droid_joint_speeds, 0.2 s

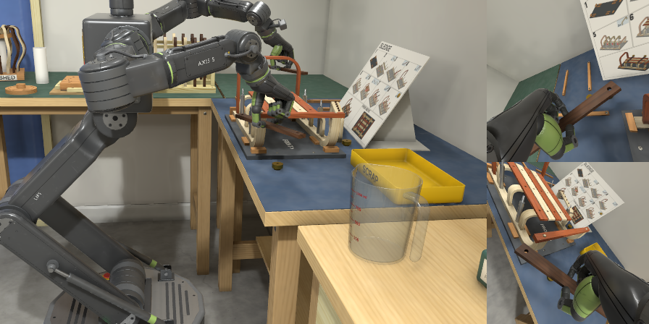R joints 117 96 -105 125 95 -64 -2, 371 -349 952, 0 0 -100, 86 52 0, 9, tips 18 30 107, 18 62 108, 6 45 62, -10 41 57, -22 41 51. L joints 119 51 -114 102 70 -78 82, 547 291 987, 1 0 -100, -87 -49 -1, 9, tips 18 -30 107, 18 -62 108, 6 -45 63, -10 -42 57, -22 -41 51. Torso joints 344. Base. Camera 120 -1477 1264, 16 93 -33, 99 -16 4

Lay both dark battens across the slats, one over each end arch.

[0.02, -0.59, 0.13, -0.28, 0.65, -0.06, -0.64, 1.00, 0.000, 0.000, 0.000, 0.000, 0.000, 0.000, 0.000, 0.000, 0.000, 0.002, 0.009, -0.004, -0.002, 0.006, -0.005, 0.16, -0.67, 0.23, -0.29, 0.42, -0.93, 0.97, 1.00, 0.000, 0.000, 0.000, 0.000, 0.000, 0.000, 0.000, 0.000, 0.000, -0.004, -0.006, -0.005, -0.002, -0.005, 0.001, 0.000, 0.000, 0.000, 0.00]
